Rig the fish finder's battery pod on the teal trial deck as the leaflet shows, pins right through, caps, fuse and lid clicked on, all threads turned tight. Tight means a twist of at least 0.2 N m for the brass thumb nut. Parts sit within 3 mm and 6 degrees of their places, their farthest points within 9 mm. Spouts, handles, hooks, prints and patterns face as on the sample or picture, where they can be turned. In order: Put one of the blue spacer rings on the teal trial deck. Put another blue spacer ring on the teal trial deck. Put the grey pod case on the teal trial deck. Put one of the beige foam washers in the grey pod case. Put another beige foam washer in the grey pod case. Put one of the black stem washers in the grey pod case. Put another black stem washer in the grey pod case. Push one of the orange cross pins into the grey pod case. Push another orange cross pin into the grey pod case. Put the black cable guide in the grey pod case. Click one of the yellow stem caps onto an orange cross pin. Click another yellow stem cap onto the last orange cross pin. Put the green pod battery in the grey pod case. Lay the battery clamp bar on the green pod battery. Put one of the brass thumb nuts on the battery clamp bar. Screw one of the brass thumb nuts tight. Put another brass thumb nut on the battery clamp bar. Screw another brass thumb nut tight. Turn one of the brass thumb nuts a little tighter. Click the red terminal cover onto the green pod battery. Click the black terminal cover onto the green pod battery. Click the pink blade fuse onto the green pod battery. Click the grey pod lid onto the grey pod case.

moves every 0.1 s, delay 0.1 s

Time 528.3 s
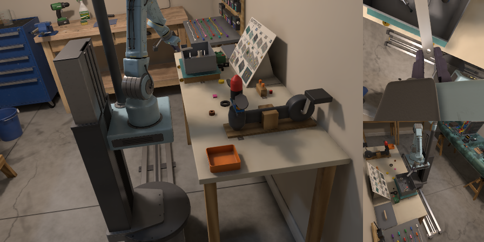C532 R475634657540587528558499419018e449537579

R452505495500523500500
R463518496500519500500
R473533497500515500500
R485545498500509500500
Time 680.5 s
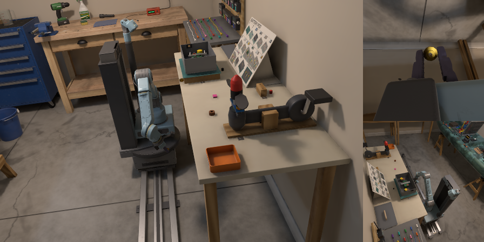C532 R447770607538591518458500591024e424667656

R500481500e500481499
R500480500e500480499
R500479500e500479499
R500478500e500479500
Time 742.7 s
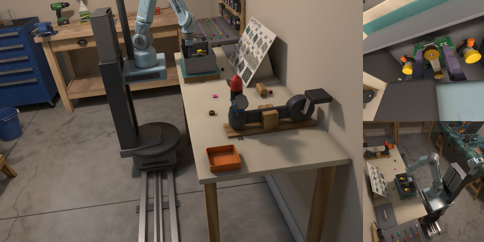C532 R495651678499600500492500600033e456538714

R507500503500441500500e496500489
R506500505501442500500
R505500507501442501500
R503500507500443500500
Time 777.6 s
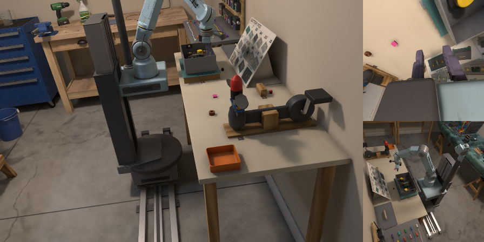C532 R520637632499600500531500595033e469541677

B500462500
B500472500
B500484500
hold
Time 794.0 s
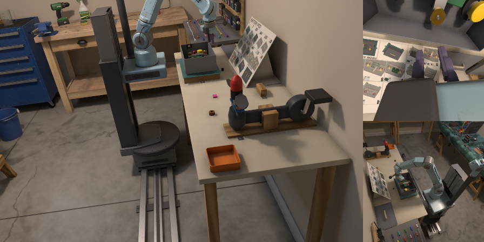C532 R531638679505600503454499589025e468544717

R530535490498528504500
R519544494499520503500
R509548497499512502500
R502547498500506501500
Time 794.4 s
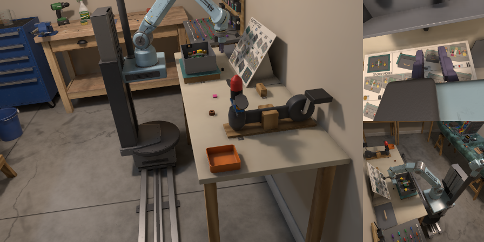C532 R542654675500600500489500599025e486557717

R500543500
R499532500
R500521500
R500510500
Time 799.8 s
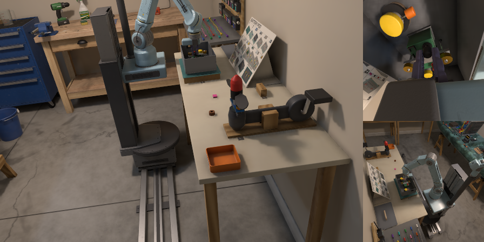C532 R504650674500600500400500509014e459541710

hold
R500499499
hold
hold
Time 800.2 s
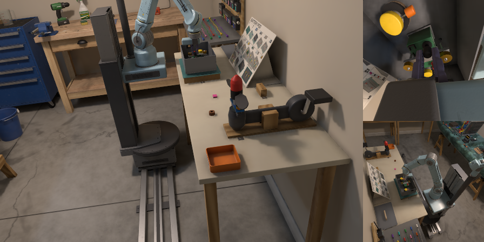C532 R504649674500600500400500509014e459541711

hold
R500503501
R500505501
R501506501
R500505500
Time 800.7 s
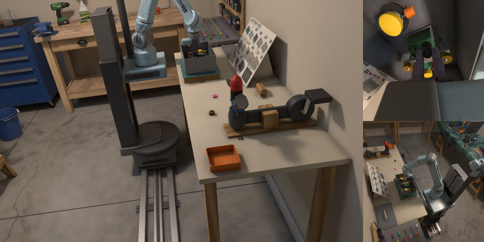C532 R504650674500600500400500509014e459541710

R500503500
hold
hold
R500503500
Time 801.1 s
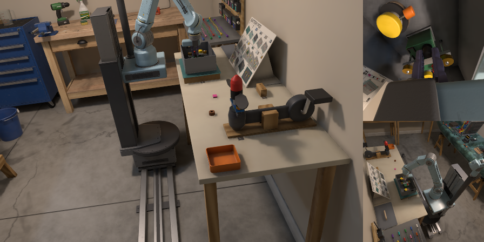C532 R504652674500600500400500509014e460541710

R500507500
R500508500500501501500
R500510500
R500514500500500500500e505505492
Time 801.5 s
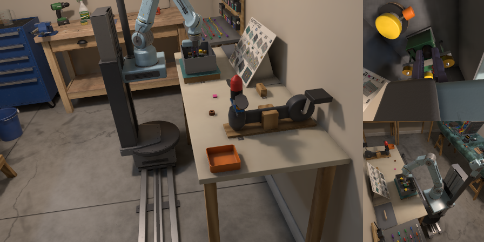C532 R504653674499600499400499510014e461542710

R500517500
hold
hold
hold
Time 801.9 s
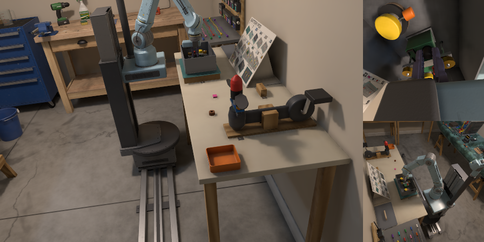C532 R504653674500600499400500510015e461542709

R500510500
R500506500
R500502500
R500499500
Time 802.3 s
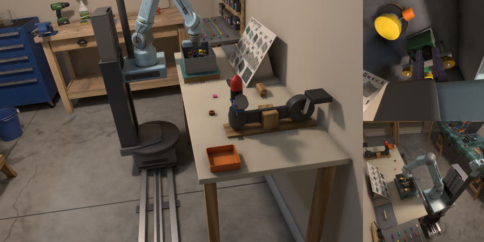C532 R504653674499600499400500509014e461542709

R500498500
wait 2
R500498500500500500510
R500498500500500500508
hold
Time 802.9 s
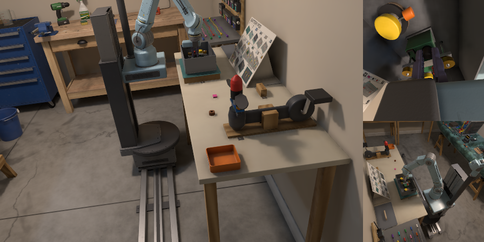C532 R504653674500600499400500509016e460542709

hold
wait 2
R501500500
R502498500
R501491500
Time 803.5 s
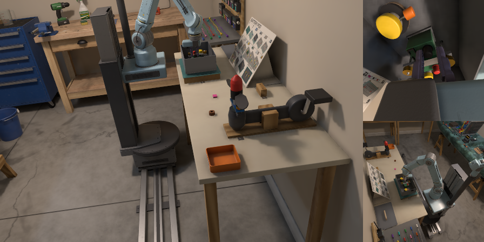C532 R505652674500600500400500509023e460542709

R500481500
R500468499501500500500
R501460496502502500500
R502465486504505500500
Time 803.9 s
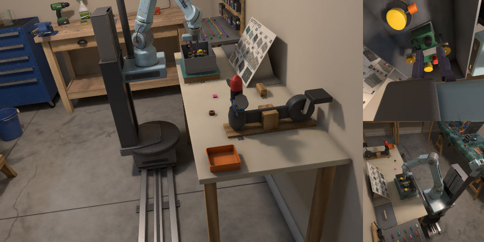C532 R505642674500600501400500510023e456539712

R504477475506509499512
R507492464511515498500
R509503457515520496500
R510512454516523494500
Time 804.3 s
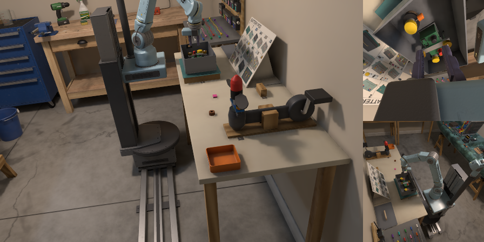C532 R508634659505599516405500532035e457542703

R510516454516523493500
R510518454515523491500
R511519454514523490500
R511518453513524489500
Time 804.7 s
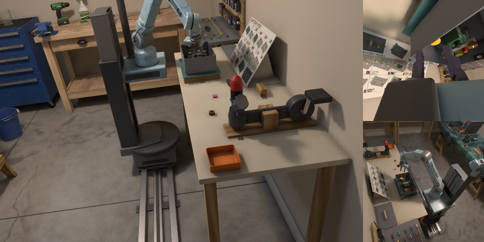C532 R511640641523592531419500559035e462551688

R511518453512524488500
R511518452511524486500e492530458
R511517452510523485500
R511518452509523484500
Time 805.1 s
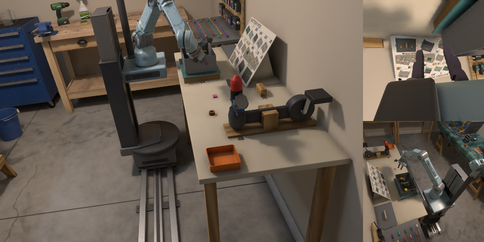C532 R516648620551579533446500584035e461564669

R512520453507524484500
R511523453505524484500
R510526456504522484500
R507532464503518487500
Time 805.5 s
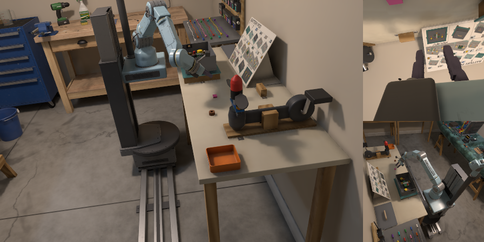C532 R520657600577561518478500597035e458578655

R505535473501513491500
R504530486500507495500
R501522495
R501512500
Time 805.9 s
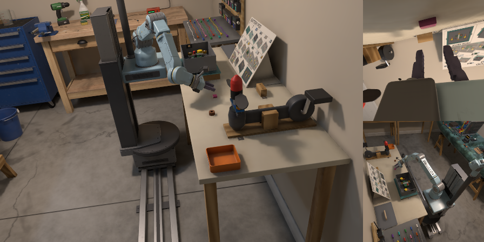C532 R522671590586551506493500600035e456591646

hold
hold
hold
R499504500500502500500
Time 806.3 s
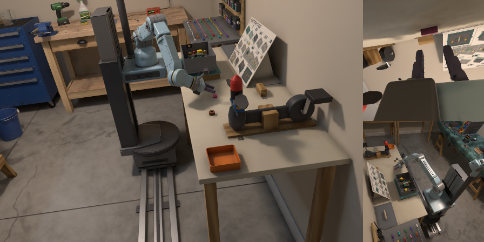C532 R522673590586551506493500600035e456593645

R497509501500504500500
R498513501500503500500
R499514500
R500512500
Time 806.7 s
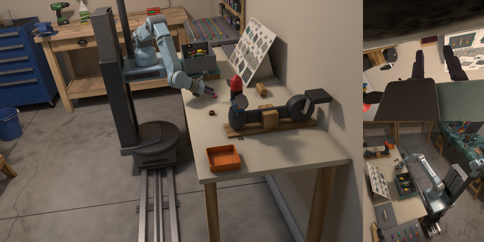C532 R521677590586551502497500600035e456594645

R500509500
R500505500
hold
hold
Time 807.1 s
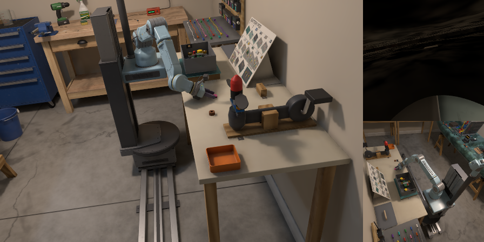C532 R521680590586551502497500600035e456597644

R500500500500500500465
hold
hold
hold
hold
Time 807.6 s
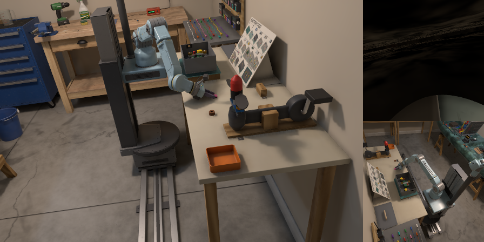C532 R521680590586551502497500600025e456597644

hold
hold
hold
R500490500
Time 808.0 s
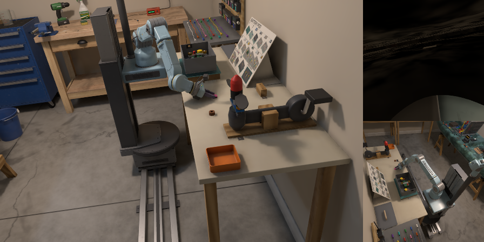C532 R521680590586551502497500600024e456597644

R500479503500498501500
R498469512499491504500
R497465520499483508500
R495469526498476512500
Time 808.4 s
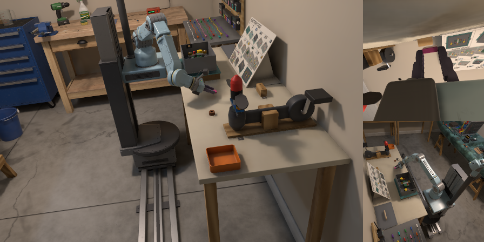C532 R521672592584553507491501600026e456591646

R494476529496471514500
R493481530494469514500
R492484530492468514500
R492485530491468513500
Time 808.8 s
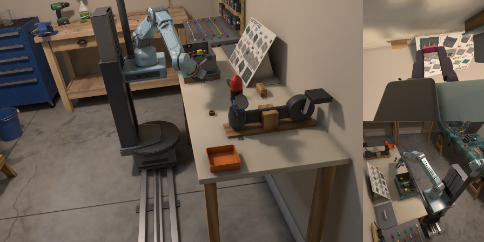C532 R518660604564569534453500588025e460583652

R492487530489469512500
R492487530488468510500
R492487530487467509500
R492488528486468507500
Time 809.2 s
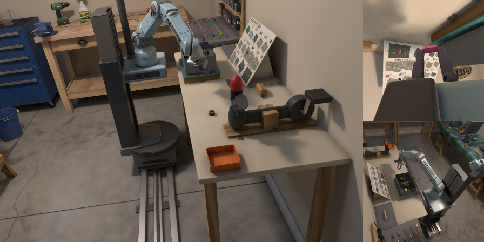C532 R515654617531584545417501556024e465576660

R493487528485468505500
R493487527485469504500
R494487527484468502500
R495487527484468500500
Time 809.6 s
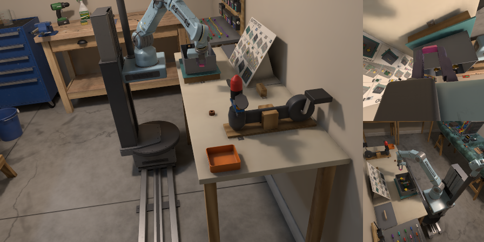C532 R512648629504594533401500511024e468565673

R495486526485468498500
R496486526486469496500
R497486526486469494500
R498486527486469492500
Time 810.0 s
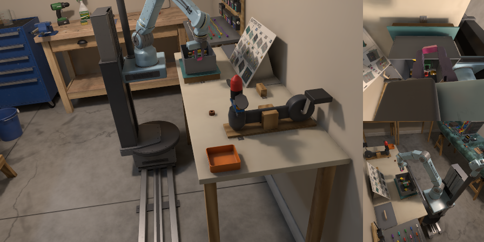C532 R510641642497600507410500457024e461548692

R498485528487469491500
R498485527489470490500
R499486527491470488500
R499486528493469487500
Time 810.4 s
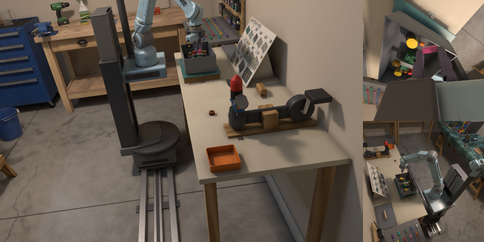C532 R509636653510599491435499424024e452541702

R499486529494469486500
R500490528495473487500
R499494527497476488500
R499499526499478489500
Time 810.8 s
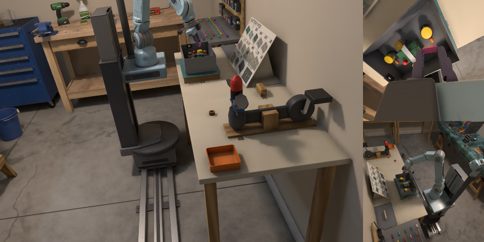C532 R509630665533594491475499403024e439535711

R499509526500480490500e488498496
R499521524500484492500
R499533514500490495500
R500539506501495498500
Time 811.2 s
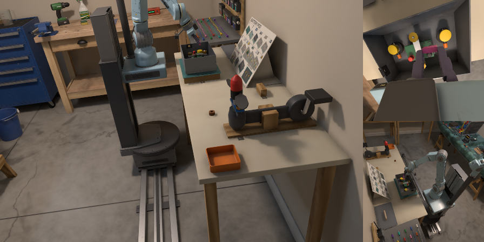C532 R509634677548588501504499400024e434534710

R500532501
R499521500
R499510500
R500503500
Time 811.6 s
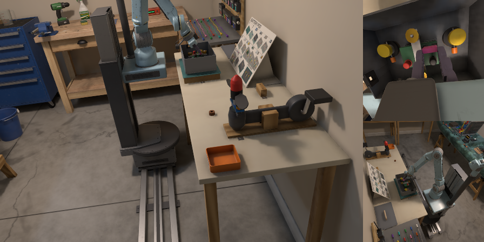C532 R509648678549587504508500400024e436539695

hold
hold
R500501500503500504500
R500501501505500509500
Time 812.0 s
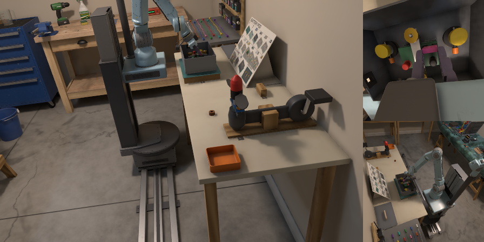C532 R509648678549587504508500400024e437539694

R500502501505500511500
R499503500503501507500
R500504499
R501503499500500501500
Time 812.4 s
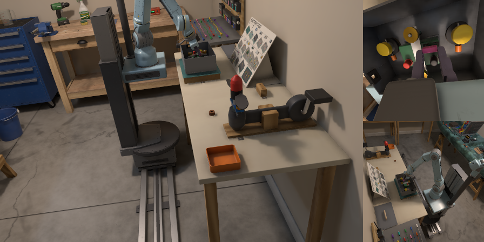C532 R508649678538592510507508401024e444539699

R502502499
R504503498
hold
R501502499500500498500
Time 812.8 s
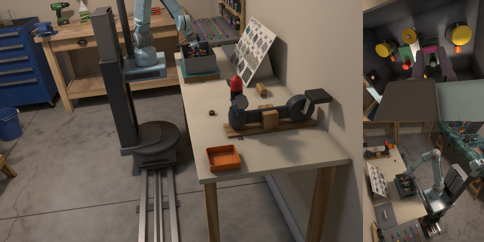C532 R509650678537592510507508401024e445540699

R501501499498500496500
R501501499498500495500
R501501500498500495500
R501501500498500495500
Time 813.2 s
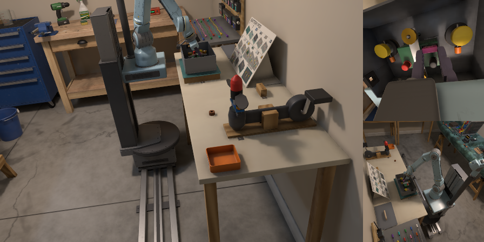C532 R509650678541591509507506400024e443540697

R500501500498500495500
R500501500498500495500
R500501500498500496500
R500500500
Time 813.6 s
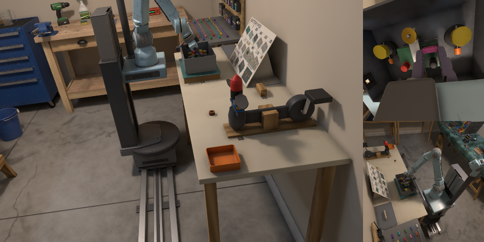C532 R509651678547588506507503400024e439540693

R500500500
hold
hold
R500503500
R500506500
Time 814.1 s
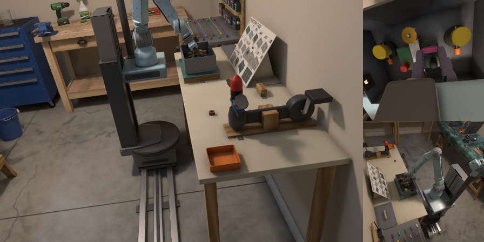C532 R509651678549587505508502400024e437541691

R500509500500500500500
R500513500
R500515500
R500517500
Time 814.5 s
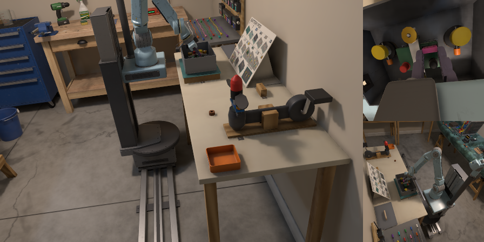C532 R509651678550586504508500400024e436542689

hold
hold
hold
R500511500
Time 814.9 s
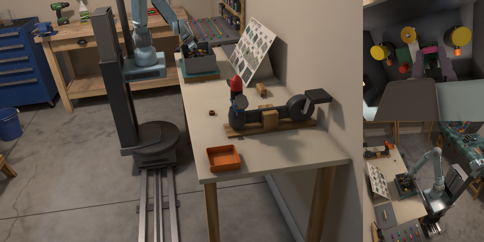C532 R509652678551586504508500400024e435542687

R500507501
R500503501501500502500
R500499500
hold
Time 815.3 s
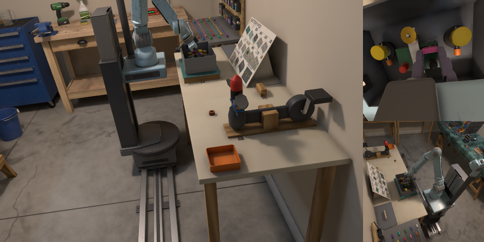C532 R509652678550586504508500400024e436542689

hold
R500499500500500500510
R500499500500500500506
R500499500
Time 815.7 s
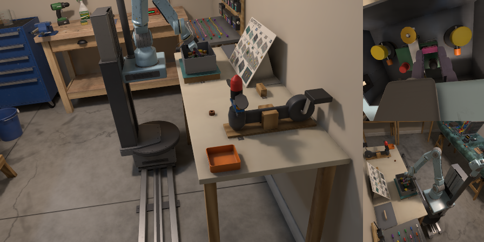C532 R509652678550587504508501400025e437542690

hold
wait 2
R500500500
R500499501
R500490501
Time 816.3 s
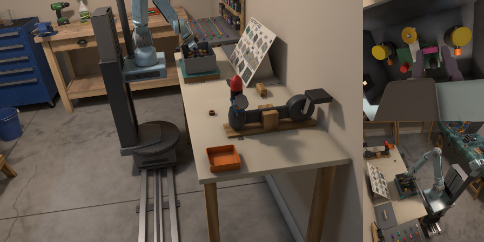C532 R509651678549587505508501400030e437541690

R501481502500499501500
R506474509500497501500
R513472517500494502495
R521480527499487504500
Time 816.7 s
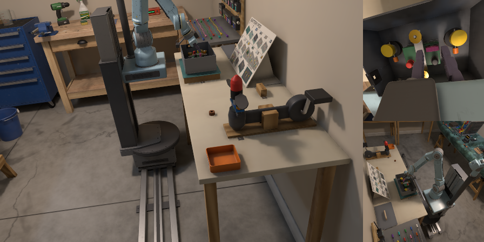C532 R510644680549587506510501400030e437537700

R529490536499481506500
R532500539498478507500
R532505540497476508500
R532509540496476507500
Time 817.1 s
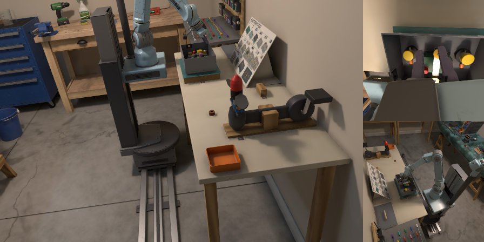C532 R522638694539591515535501406025e444537706

R532510539495476506500
R531510538495476506500
R531511539495476506500
R531511538494476505500
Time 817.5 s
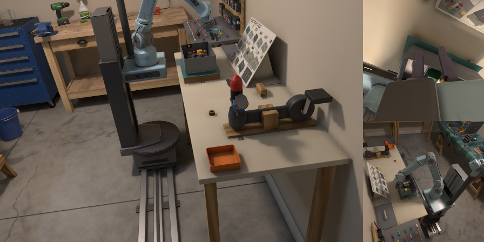C532 R536642711522595520567501425025e461543706

R531510538493476504500
R532510538493476503500
R532510538493476503500
R531510536493476502500
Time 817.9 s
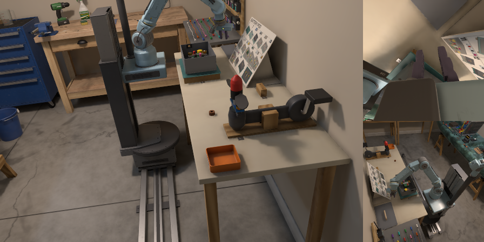C532 R550647728508598516589500455025e479552711

R532511537493476501500
R533513537492477501500
R532515536492478500500
R528520532494482500500
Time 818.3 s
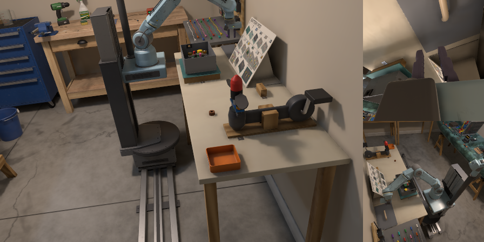C532 R565652744500600506599500490025e495564721

R523525525497489500500
R514524515498494499500
R506520506
R501510501
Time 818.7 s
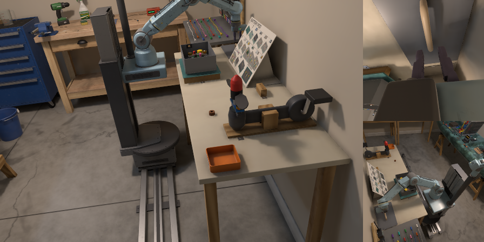C532 R575662755499600499600501510025e505576731

hold
hold
hold
R500506503501501500500
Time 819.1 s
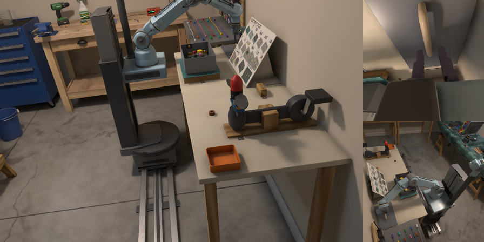C532 R575665756500600499600500510025e506578731

R500514505501501501500
R499523504
R500528501
R500524500
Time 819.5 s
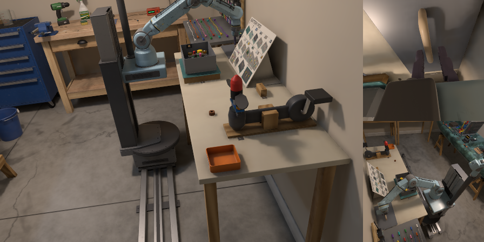C532 R575671757499600500600501509025e508581731

R500517500
R500509500
hold
hold
